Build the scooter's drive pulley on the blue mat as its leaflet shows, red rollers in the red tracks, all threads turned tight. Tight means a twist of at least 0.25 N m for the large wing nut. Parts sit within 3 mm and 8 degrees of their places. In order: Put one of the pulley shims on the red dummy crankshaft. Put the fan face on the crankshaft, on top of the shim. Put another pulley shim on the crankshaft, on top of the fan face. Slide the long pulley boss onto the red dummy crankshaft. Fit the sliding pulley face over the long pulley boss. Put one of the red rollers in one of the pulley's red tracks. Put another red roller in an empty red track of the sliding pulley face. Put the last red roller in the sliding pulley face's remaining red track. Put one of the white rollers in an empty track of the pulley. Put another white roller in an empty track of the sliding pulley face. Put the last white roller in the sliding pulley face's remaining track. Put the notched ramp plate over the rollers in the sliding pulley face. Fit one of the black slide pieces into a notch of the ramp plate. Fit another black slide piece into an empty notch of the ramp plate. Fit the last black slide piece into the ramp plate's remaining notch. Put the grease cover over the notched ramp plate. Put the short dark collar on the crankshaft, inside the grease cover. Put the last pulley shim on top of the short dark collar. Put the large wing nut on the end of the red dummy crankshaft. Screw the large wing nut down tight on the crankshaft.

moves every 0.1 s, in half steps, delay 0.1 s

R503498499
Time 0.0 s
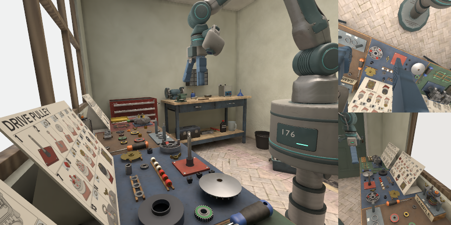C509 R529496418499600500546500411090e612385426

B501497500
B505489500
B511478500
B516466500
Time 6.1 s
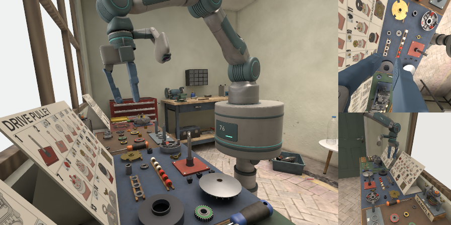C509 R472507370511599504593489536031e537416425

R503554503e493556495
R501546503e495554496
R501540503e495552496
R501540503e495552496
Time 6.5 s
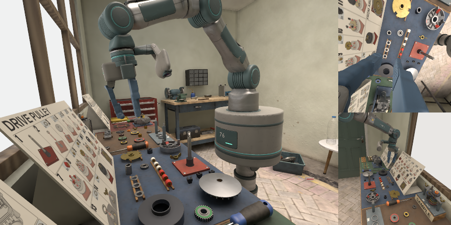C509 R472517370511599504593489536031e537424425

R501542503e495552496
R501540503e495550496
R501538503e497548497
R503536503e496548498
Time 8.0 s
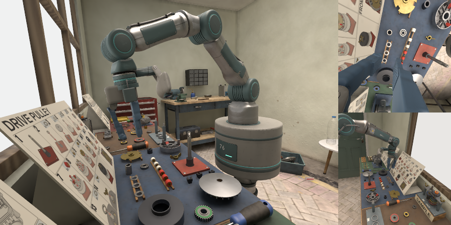C509 R472531371511599504593489536031e537440425

R509546482
R512578470
R513592464
R514590465
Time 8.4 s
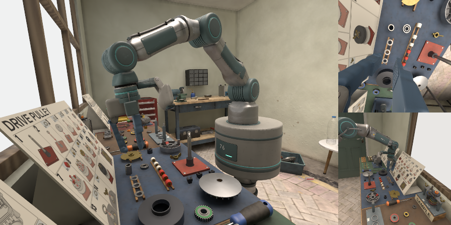C509 R473542366511599504592488536031e536444422

R512574470
R508552480
R505536487
R504516495
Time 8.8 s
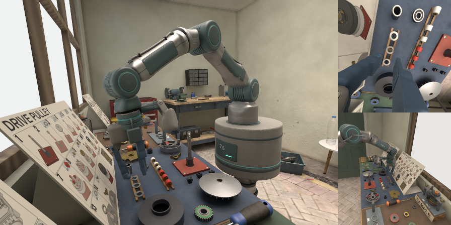C509 R475557360511599504592488536031e533453416

hold
hold
hold
hold
hold
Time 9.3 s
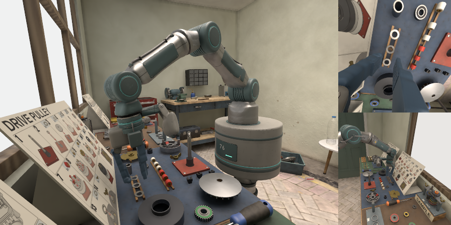C509 R476558359511599504592489536031e533454415

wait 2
R496514516
R491532527
R492542531
R493536523
R497530514
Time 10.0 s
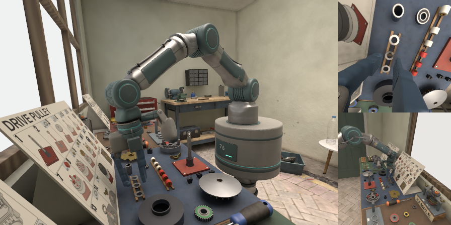C509 R474565364511599504592488536031e531456416

R498522506
R501510503
hold
hold
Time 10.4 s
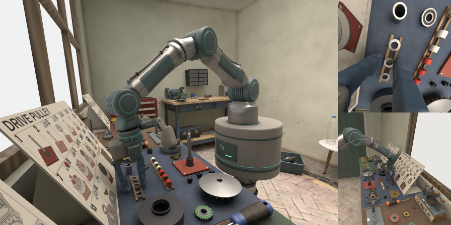C509 R473569364511599504592488536031e530457415

hold
hold
R501498503500500500486
hold
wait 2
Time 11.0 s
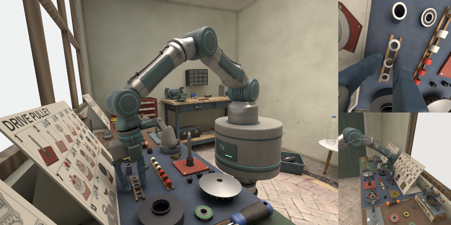C509 R473569365511599504592489536025e530457415

hold
hold
R504496502500500500492
hold
hold
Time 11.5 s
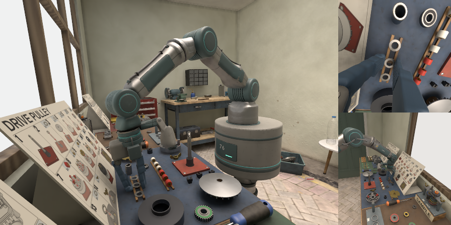C509 R473569364510599504593489536024e530457415

R503474503
R503446503
R505408504
R511388509500498500500
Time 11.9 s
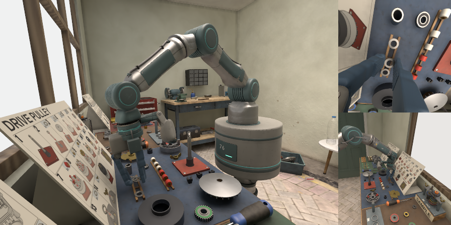C509 R474560365510599504593489536024e532452417

R530378517
R551388528
R576408540503498499500
R594430550503496499500
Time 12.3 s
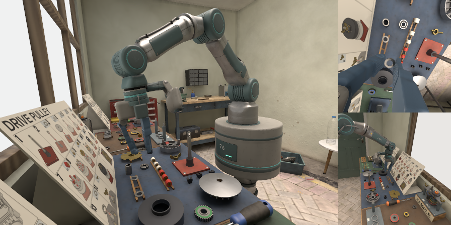C509 R481540368510599504592490537024e539440422

R608454557501496498500
R614472560501496498500
R612484559
R603488553501498498500
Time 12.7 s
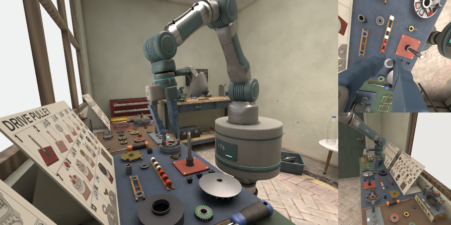C509 R502531379509599504591490540024e555423433

R586494544
R565500536
R540512523
R521518513501498498500
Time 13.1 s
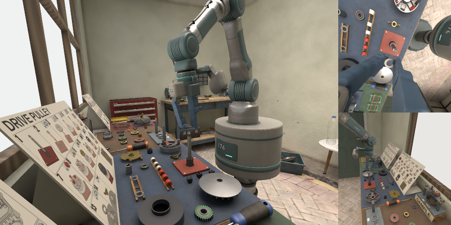C509 R518531388510599504591490540024e566415441

R507516505
hold
hold
hold
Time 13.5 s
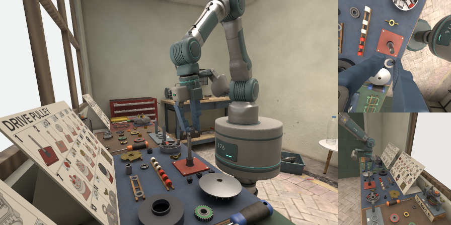C509 R519534388510599505591489541024e566415441

hold
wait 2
R494502519
R489506532
R486510533
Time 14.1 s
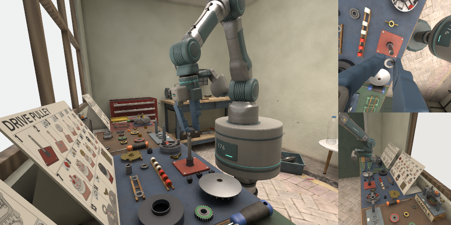C509 R518534390510599505591489541024e566414441

R492514520
R498518510
R502520505
R501518503
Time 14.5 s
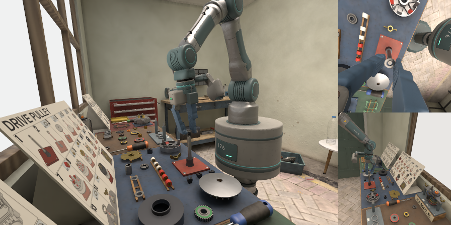C509 R517538394510599505591488541024e565415442

R501518503
R502516501
R502518501
R502520501
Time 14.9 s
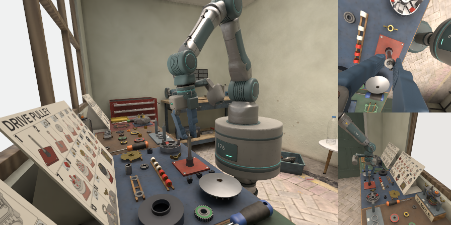C509 R517542394510599505591489541024e563416440

R501526503
R501540503499500502500
R501552503498500504500
R501556503496500505500
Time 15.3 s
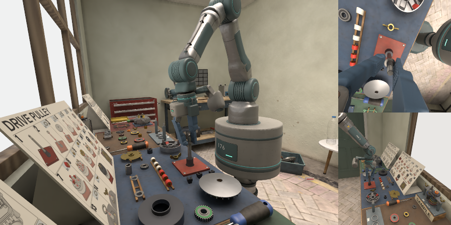C509 R517551394509599505591490541024e559419437

R501552503496502505500
R501542503
R501530503499500502500
R501514503
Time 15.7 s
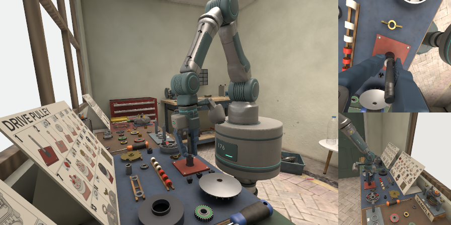C509 R517560394507600503591492540024e556422433

R501502503
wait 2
R501498503500500500510
R501498503500500500507
hold
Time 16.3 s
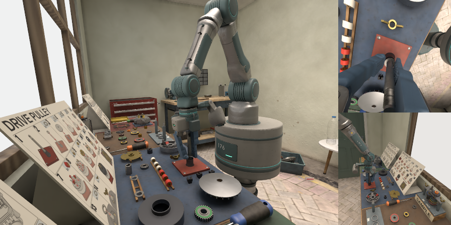C509 R517561394507600503591493541024e556422433

hold
hold
hold
R501488503
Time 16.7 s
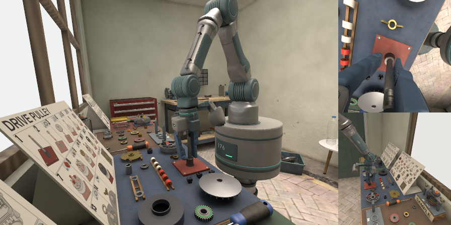C509 R517561394507600503591493541031e556422433

R503470503
R503442503
R502412501
R502390501
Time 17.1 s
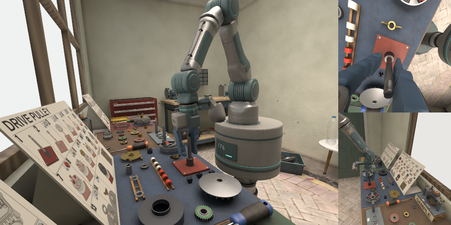C509 R517555394507600503591493541031e558420436

R502378501
R506372496
R513372488
R529384477515502500500
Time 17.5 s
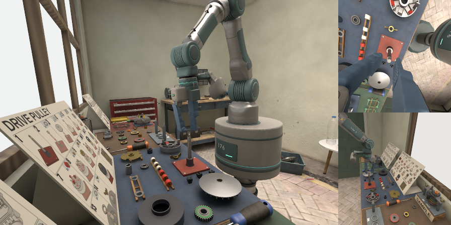C509 R517532393506600503591493541031e569412445

R545400469540508502500
R555426460561512510500
R554450457573514528500
R551468460568512550500
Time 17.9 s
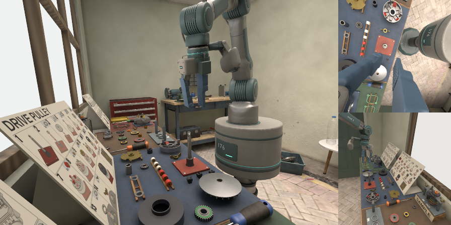C509 R525511388504597524593487534031e574412442

R546478463559506567500
R540486465542498578500
R534492464525492586500
R532496465509484588500
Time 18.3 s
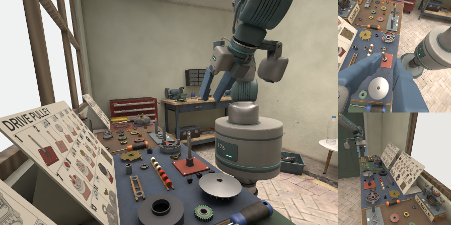C509 R535507379464570561593522529031e584420419

R530498463495476586500
R529500462482470581500
R529504460469464576500
R529508460458460569500
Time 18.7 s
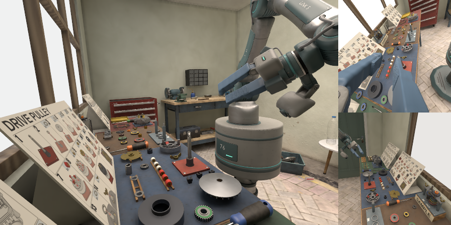C509 R540507371426542552564567538031e594423414

R530514458451454562500
R531520461446450551500
R531528461444448542500
R532542464453456530500
